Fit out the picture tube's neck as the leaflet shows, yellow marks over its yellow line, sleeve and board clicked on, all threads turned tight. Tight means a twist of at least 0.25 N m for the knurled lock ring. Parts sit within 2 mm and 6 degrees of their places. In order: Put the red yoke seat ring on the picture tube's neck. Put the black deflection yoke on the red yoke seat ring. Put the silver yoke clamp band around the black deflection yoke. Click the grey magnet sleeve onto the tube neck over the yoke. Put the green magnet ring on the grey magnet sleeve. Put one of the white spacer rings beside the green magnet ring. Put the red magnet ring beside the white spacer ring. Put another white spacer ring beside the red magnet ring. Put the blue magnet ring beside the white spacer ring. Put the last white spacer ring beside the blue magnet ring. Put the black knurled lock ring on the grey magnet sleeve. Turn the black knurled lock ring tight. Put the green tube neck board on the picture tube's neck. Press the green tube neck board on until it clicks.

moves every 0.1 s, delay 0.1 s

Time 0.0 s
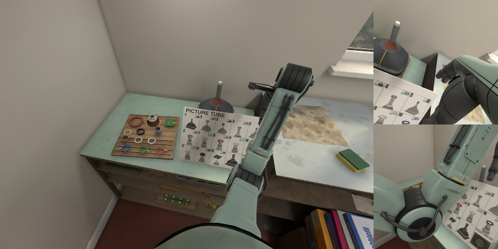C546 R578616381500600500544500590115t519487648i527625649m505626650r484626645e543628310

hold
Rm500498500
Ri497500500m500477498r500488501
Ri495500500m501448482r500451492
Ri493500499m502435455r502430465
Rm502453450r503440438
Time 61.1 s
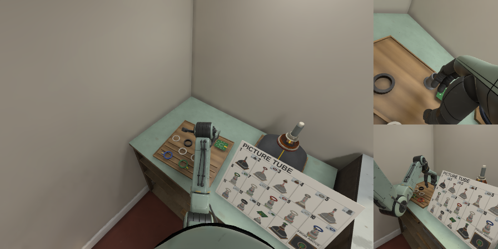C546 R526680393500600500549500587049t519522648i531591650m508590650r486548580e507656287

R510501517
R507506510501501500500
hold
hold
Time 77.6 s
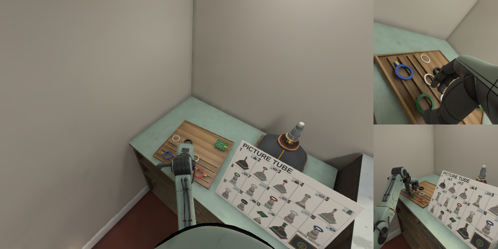C546 R492687368502599513511487598050t519522648i531591650m508591650r486548579e501666250

R500515499
R501516499
R501512500
R500507503499500500500
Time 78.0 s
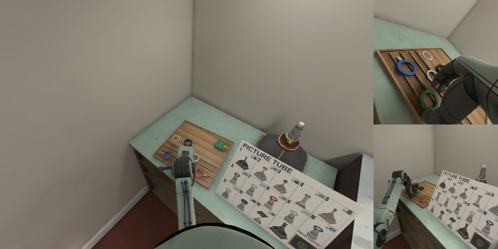C546 R492693368502599514511486598050t519522648i531591650m508591650r486548579e501666248

R500504505498500500500
R500502505498500500500
R501502502497500501500
R501502501496500501500
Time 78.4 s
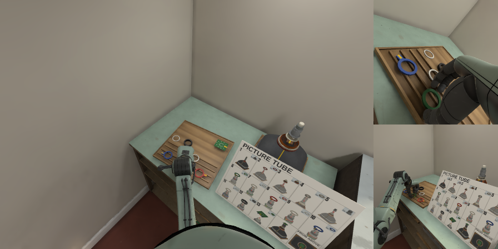C546 R492695369501599511511489599050t519522648i531591650m508591650r486548579e501666251

R500501501496500500500
R500501501496500500500
R500502501496500500500
R500502501496500501500
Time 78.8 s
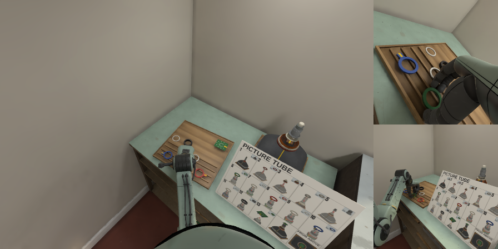C546 R492696369501600504511495599050t520521648i531591650m508591650r486548579e500666255

R500502500496500501500
hold
R500501500499500500500
hold
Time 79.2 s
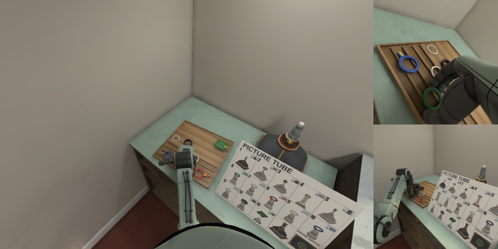C546 R492696369500600501511499599050t519521648i531591650m508590650r486548579e500665257

R500500501
Rt500502500i500498500m500499500
Rt500505500i500495500m500495500
Rt500500501
Ri500495500m500501500
Rt500505499i500499499m500499499
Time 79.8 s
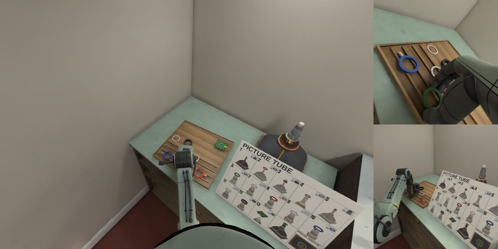C546 R492696370500600501511499599047t519521649i531588650m508588650r486548579e500665257

Rt501511498i499498499m500497499r500501497
Rt501515497i499496499m500494498r500500496
Rt501513498i499494500
Rm500493498r500500497
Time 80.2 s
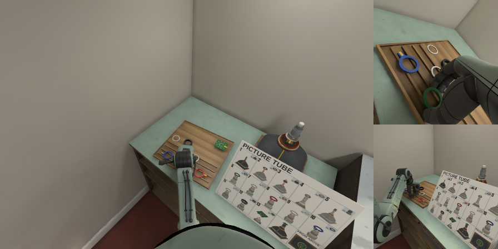C546 R492696369500600500511500599045t520524648i531588650m508588649r486549576e500665257

Ri499494499r500500497
Rr500500497
R500499500r500501497
R500490500r500501497
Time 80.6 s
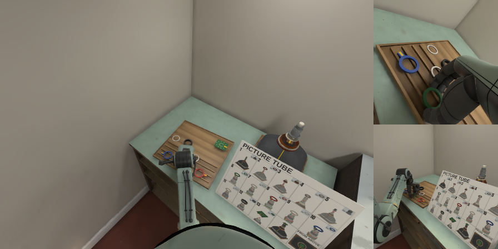C546 R492696369500600501511499599045t520523648i530588650m508588649r486548573e500665257

R501478500
R507466501500502500500r500501497
R516459503500505500500
R530461506499509500500
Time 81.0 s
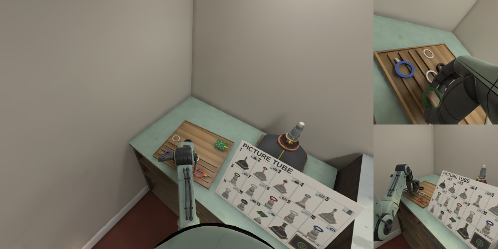C546 R494685370500600501513499599045t520523648i530588650m508588649r486550569e500664262

R542468508499513500500t500513498i500494499m499494499r500502498
R548473509500515500500
R549475510500516500500
R549476510500516500500
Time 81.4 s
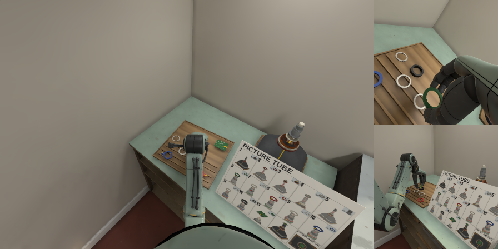C546 R512671373499600501532499595044t519524648i531588650m508588650r486552567e504662273

R549476510500515499500
R550476509499515499500
R549475509500516500500
R548475509500516499500
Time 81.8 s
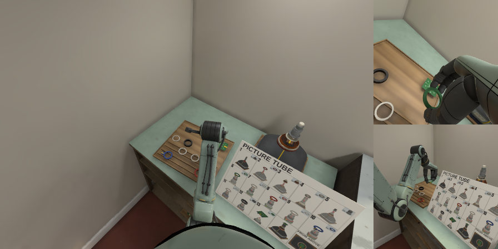C546 R534660377499600501553500584044t519524648i531587650m508588650r486552567e510657285

R548474509500515499500
R548472508500515499500
R547471507501515499500
R545469505501514499500
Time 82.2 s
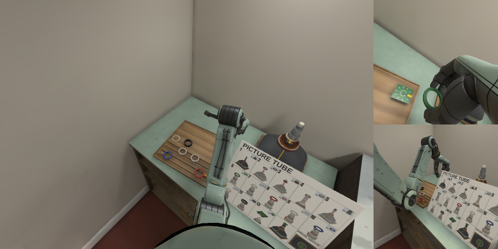C546 R555649380499600502572499570044t519524648i531587650m508588650r486552567e519649297

R544467504500514500500
R543467503500514500500
R544468501500513499500
R547471500501512499500
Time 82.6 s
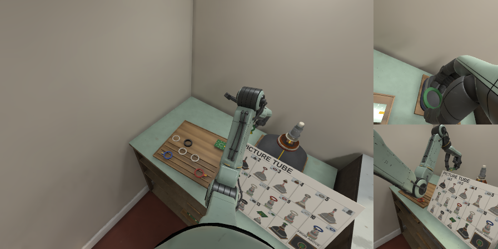C546 R575635382499600502585499553044t519524648i531587650m508588650r486552567e530638307

R549475498501512499500
R551480497500511500500
R552484497500509500500
R553487496501509499500
